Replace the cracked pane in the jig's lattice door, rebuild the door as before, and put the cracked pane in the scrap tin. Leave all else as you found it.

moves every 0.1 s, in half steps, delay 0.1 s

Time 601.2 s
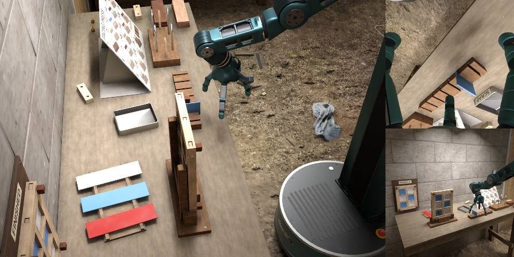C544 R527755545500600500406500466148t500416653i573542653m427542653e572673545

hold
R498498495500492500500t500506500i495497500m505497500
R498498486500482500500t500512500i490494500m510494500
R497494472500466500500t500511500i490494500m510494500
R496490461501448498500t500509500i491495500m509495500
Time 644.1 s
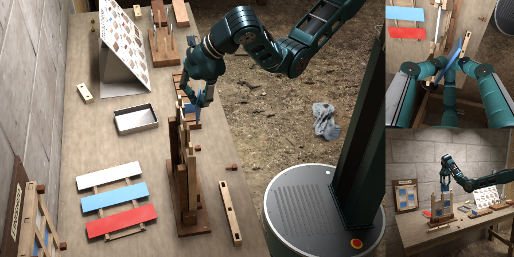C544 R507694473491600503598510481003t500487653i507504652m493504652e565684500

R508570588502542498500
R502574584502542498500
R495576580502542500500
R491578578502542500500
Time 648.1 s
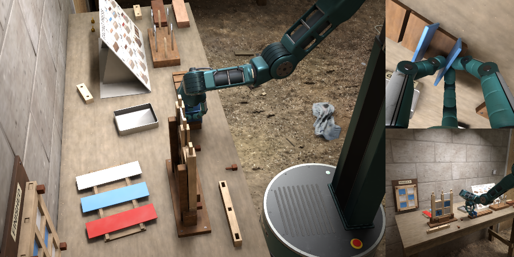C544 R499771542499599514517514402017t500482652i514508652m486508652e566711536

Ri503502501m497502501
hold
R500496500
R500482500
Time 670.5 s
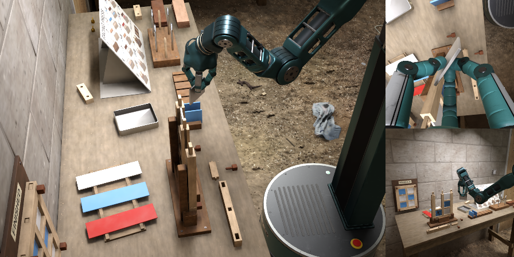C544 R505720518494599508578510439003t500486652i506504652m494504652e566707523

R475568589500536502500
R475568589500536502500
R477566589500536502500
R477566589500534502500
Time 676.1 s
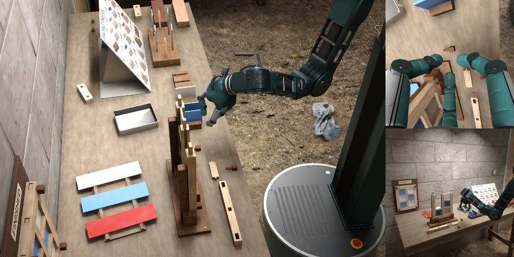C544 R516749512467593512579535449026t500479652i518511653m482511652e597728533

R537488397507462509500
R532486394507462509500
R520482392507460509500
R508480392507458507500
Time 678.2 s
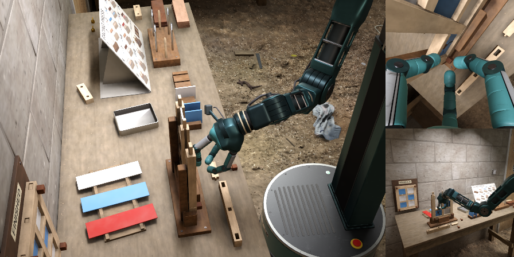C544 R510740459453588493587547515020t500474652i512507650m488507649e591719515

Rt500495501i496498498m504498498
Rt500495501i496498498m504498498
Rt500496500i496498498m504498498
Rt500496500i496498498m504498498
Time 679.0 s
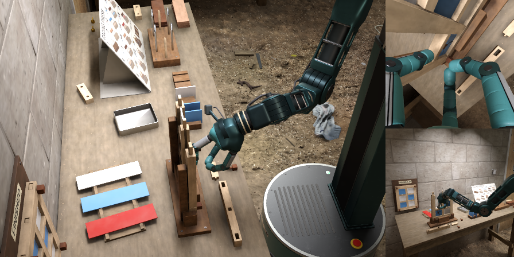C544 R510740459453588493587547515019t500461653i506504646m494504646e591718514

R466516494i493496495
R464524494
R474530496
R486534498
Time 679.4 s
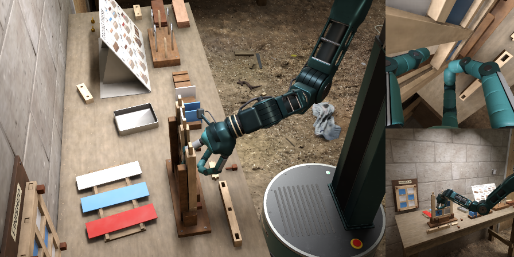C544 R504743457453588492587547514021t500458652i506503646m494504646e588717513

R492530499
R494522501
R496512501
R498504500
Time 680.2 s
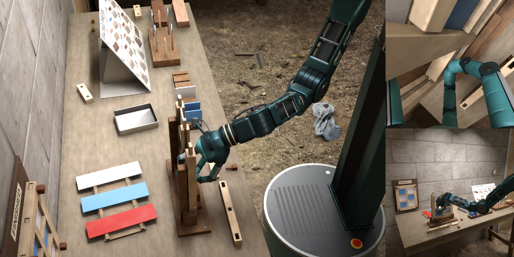C544 R502750457453588492587547514021t500458652i506503646m494504646e587716513

Rt500504503
Rt500504502
Rt500504502
Rt500505502
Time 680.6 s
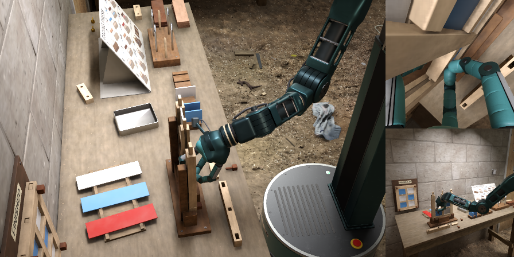C544 R502750457453588492587547514017t500464655i506503646m494504646e587716513

Rt500506501
Rt500508500
Rt500510499
hold
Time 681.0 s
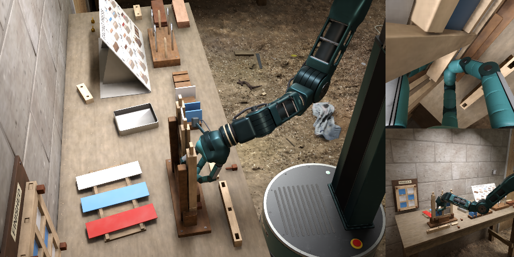C544 R502750457453588492587547514014t500469658i506503646m494504646e587716513

hold
Rt500508498
hold
hold
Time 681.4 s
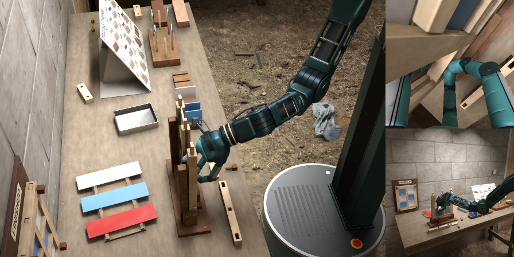C544 R502750457453588492587548514013t500470658i506503646m494504646e587716513

R500502500
R500504500
hold
hold
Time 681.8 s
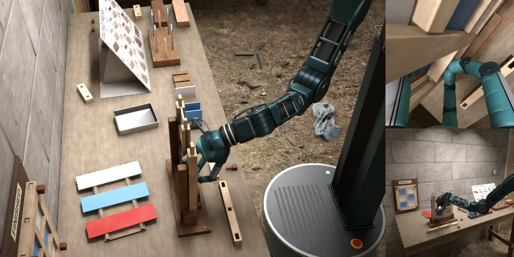C544 R502750457453588492587548514013t500470658i506503646m494504646e587716513

hold
R498498502501500492500
R498492502502500486500
R498482500
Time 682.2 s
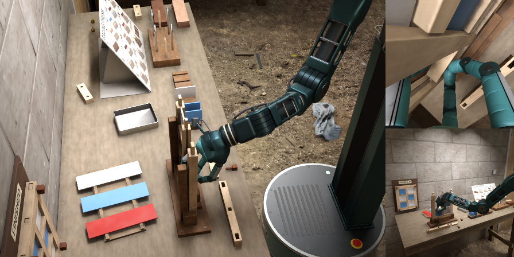C544 R502750457455589492588546514013t500470658i506503646m494504646e587716513

R498474498501498496500
R500480500
hold
hold
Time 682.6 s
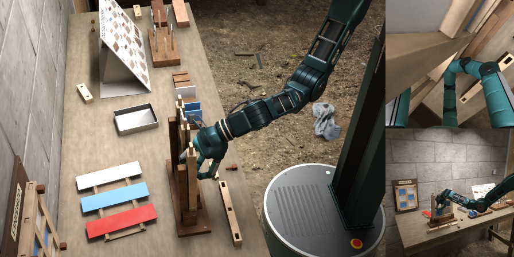C544 R502746457459591493590541516013t500470658i506503646m494504646e584714512

hold
hold
hold
R500498500
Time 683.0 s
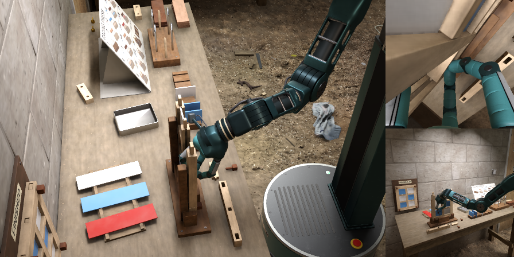C544 R502746457459591493590542516013t500470658i506503646m494504646e584714512

hold
hold
hold
R500482500
R500464500
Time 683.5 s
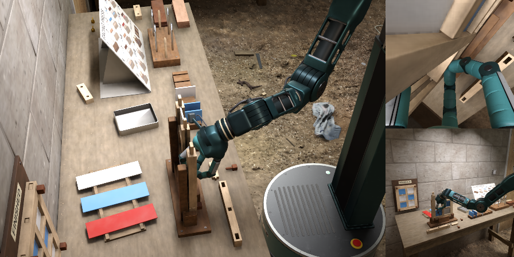C544 R502746457459591493590541516013t500470658i506503646m494504646e584714512

R500440500
R500426500
R500414500
R500410500500502500500
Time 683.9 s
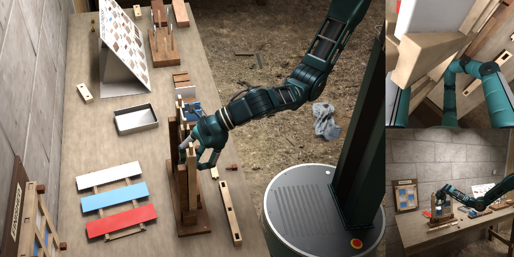C544 R501732457459591492590542516013t500470658i506503646m494504646e582710509

R500410500
R500412500
R500422500502500500500
R500432500
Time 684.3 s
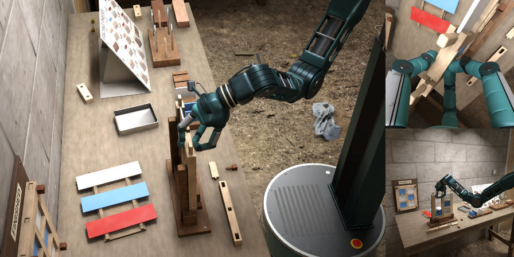C544 R501716457459591493590542515013t500470658i506503646m494504646e579705506

R500442500502498500500
R506450503502496500500
R520470511506490499500
R539492521511484496500
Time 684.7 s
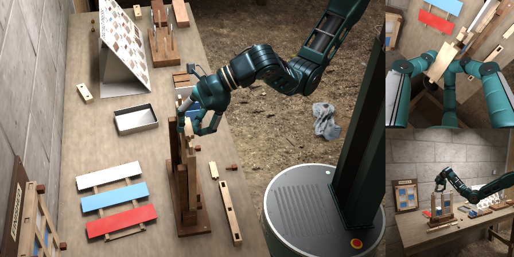C544 R502703457459591493589542516013t500470658i506503646m494504646e576700502

R553524535511484496500
R559550550509488495500
R549570561505494495500
R536578565503500494500
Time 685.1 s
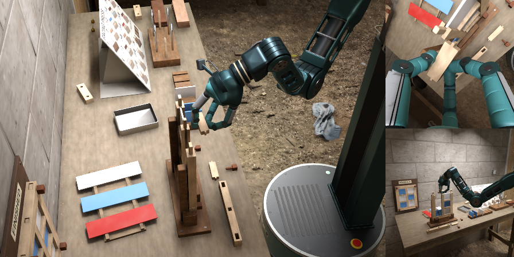C544 R512707464461592495588538528013t500470658i506503646m494504646e581707507

R523586569501502494500
R513588569499504494500
R507586570499506494500
R504584572499506494500
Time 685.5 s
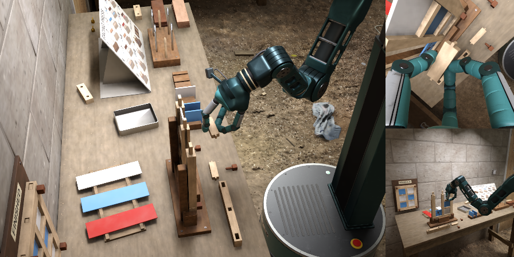C544 R517724478465593496589535528013t500470658i506503646m494504646e589720520

R504582574497506495500
R504582574496506497500
R506582574496508497500
R508582574497508495500
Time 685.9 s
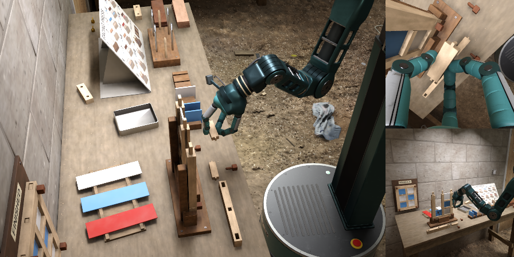C544 R519744495468595496592532523013t500470658i506503646m494504646e600730537

R512582573499506496500
R516582572499506496500
R521584566498506498500
R523584559498506498500
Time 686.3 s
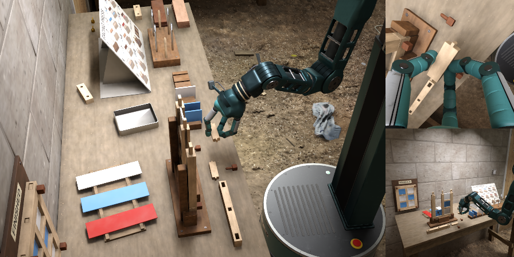C544 R521759509471595495594530518013t500470658i506503646m494504646e608733545

R521580542
R514568525500502498500
R506554511
R501540504
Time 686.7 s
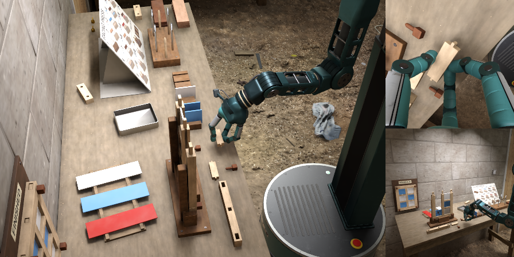C544 R525775518472596495595528515013t500470658i506503646m494504646e617734551

R500530500
R500524498
R500514498
R500504500
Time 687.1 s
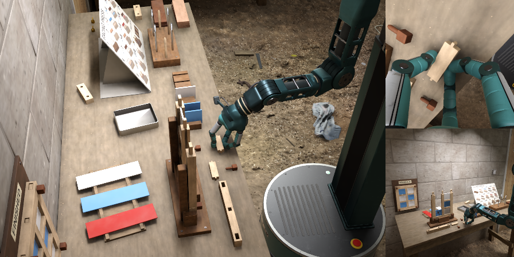C544 R525783518472596496595528515013t500470658i506503646m494504646e618734551

hold
hold
Rt500495499
Rt500496499
Rt500496499
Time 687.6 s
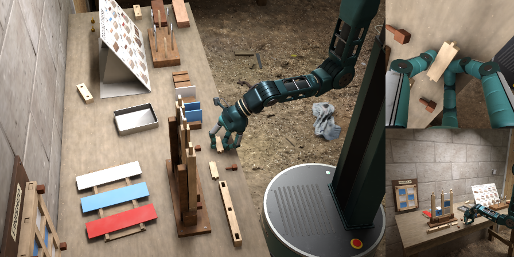C544 R525783518472596496595528515014t500468657i506503646m494503646e618734551

Rt500495499
Rt500493500
Rt500494499
Rt500496498
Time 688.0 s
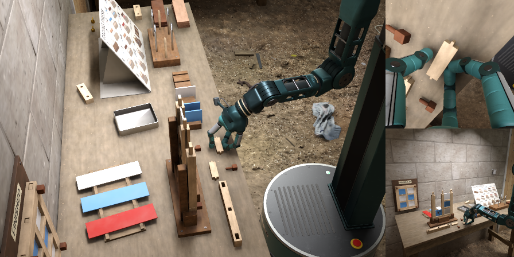C544 R525783518472596496595528515019t500461656i506503646m494503646e618734551

Rt500496498
Rt500497498
Rt500499498
hold
Rt500501499
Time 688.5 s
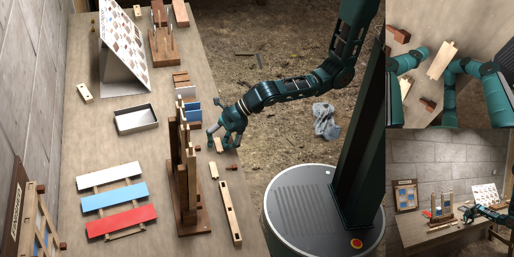C544 R525783518472596496595528515021t500457653i506503646m494503646e618734551

R500498500t500503500i513507507m488507507
R504484501t500509500m487507507
R506468501t500512500
R507454497498500502500t500513499
R504444487497500506500t500513500
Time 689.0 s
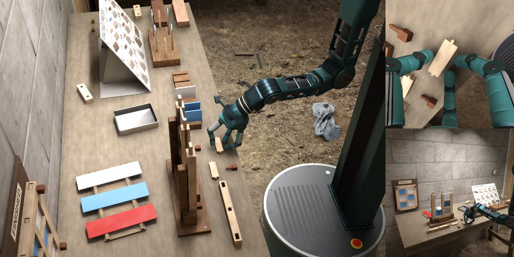C544 R526780518472596496595528515032t500465653i517510652m483510652e618734552

R499444459494500509500t500501499i498499499m502499499
R495448432494498511500t500503498i492495496m508495496
R495450410496498513500t500504500i501500500m499500500
R497452398496498512500t500506500i497498499m503498499
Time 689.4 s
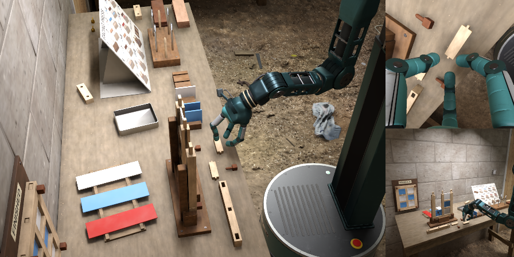C544 R526769511466594492593534515025t500474651i516509651m484509651e617734550

R500454392496498512500t500508498i492496497m507496497
R500452392496498512500t500500501i503502502m497502502
R497452396498498510500i506503502
R491450397498500510500t500497502m493504503
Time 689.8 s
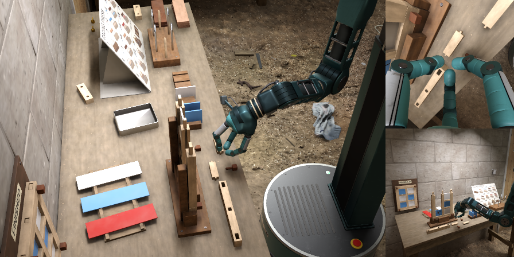C544 R525757486457590489589544515018t500480652i513508651m486508651e608732538

R480452399498500510500
R469456406498500510500
R454464421500500510500
R441474442500500510500
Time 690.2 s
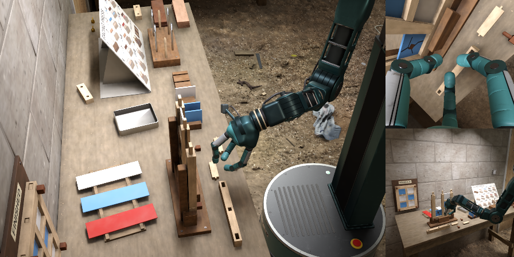C544 R521748468452587489586549515026t500478653i518511652m482511653e602728527

R428484460501502508500
R423494473
R436498483499502504500
R457500491
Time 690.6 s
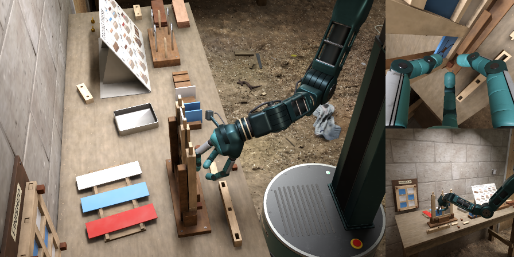C544 R505745457447584491583554514026t500478653i518511652m481511653e590719515

R480500499
hold
hold
hold
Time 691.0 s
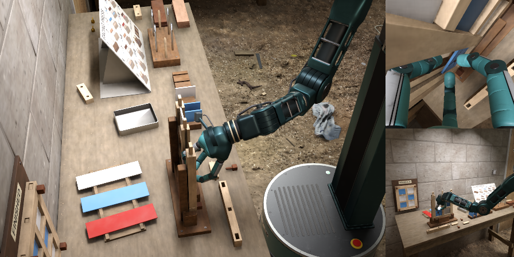C544 R501745457446584491583555514026t500478653i518511652m481511653e589718514

R496514499
R492526499502500500500
R494532499
R496532499
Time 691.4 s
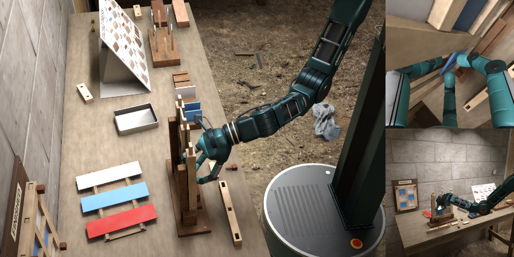C544 R500748457446584492583554514026t500478653i518511652m481511653e589717514

R500530500
R500524500
R500514500
hold
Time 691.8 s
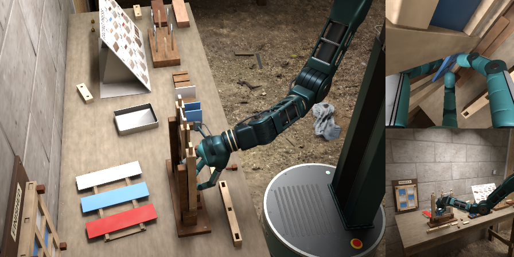C544 R500754457446584491583555514026t500478653i518511652m481511653e589717514

hold
hold
Rt500506500i496498500m505497500
hold
Rt500506500i496498500m505497500
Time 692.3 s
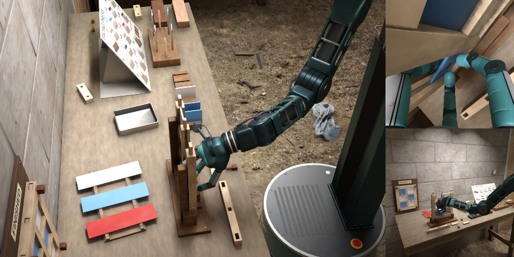C544 R500754457446584491583555514019t500482653i516509652m485509653e589717514

Rt500500499i496498500m505497499
Ri496498500m506497499
Ri496498500
Ri496497500m505497500
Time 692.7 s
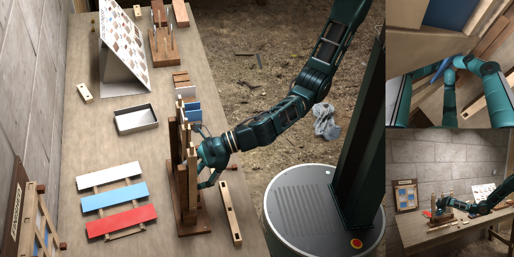C544 R500754457446584491583554514014t500481653i512507653m489507653e589717514

Rt500501500i495497500m505497500
Rt500501500i495497500m506497500
Ri495497500m506496499
Rt500504498i497498498m504498497
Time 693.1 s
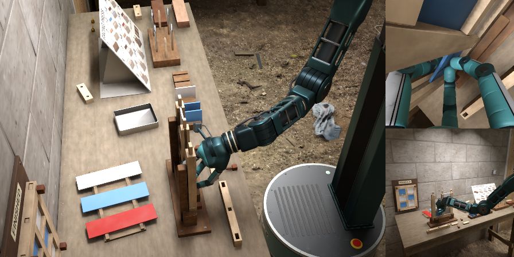C544 R500754457446584491583554514010t500479654i508505654m492505654e589717514

Rt500508497i494497496m508496495
Rt500509496i493496495m509495494
Rt500508497
hold
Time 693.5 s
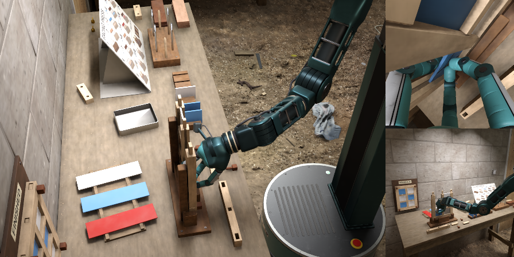C544 R500754457447584492583554514008t500480653i507504652m493504653e589717514

hold
hold
R498486500
R498470500
R498452500500500500500
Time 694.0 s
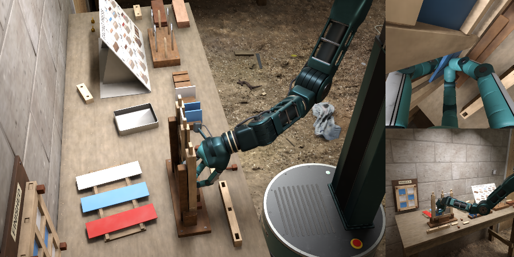C544 R501753457447584492583554514007t500480653i506504652m493504652e589717514

R496438499500500498500
R496428501502500490500
R496420501503500480500
R494416499504500474500
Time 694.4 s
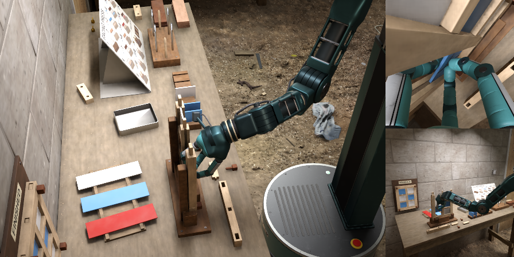C544 R500742457450586492585551514006t500481653i506504652m493504652e587716513

R494418499504500474500
R496418499504500474500m507496496
R496418499504500474500
R494418499505500470500
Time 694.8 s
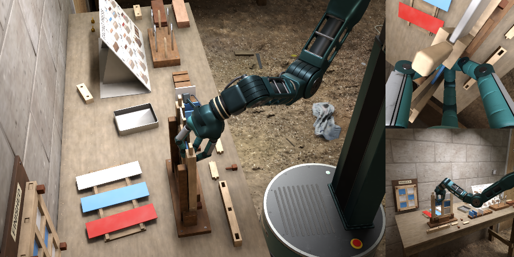C544 R500726457466594495593534516004t500483652i506504652m494504652e577705506

R494420499505500468500
R496416499505500472500
R498414500503500482500
R500414502
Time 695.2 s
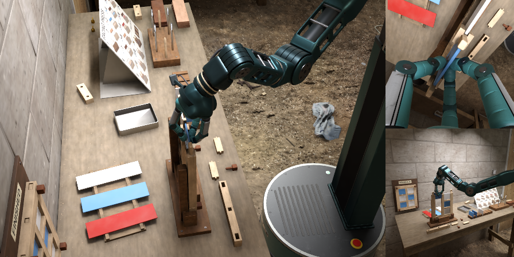C544 R500709457487599498598513517003t500485652i506504652m494504652e566687500

R504420501500500502500
R506432501499502504500
R510448504499508504500
R513472518500518500500
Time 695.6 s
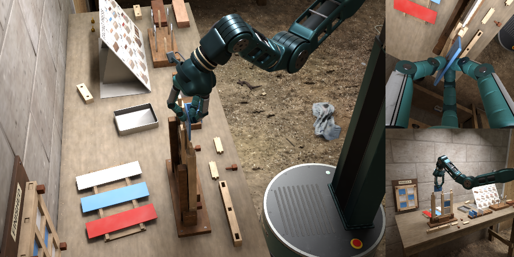C544 R500692457488599498598512516003t500485651i506504652m494504652e563676497

R520496536501526496500
R526518565503536494500
R528530588503540496500
R526540600504540499500
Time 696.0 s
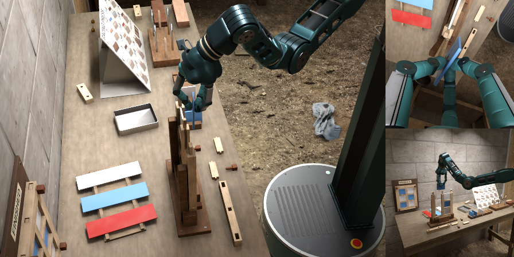C544 R504690464489599501599511498003t500485651i506504652m494504652e564678498

R519544605504540501500
R509546605504540501500
R501546606504540501500
R495546605504538503500
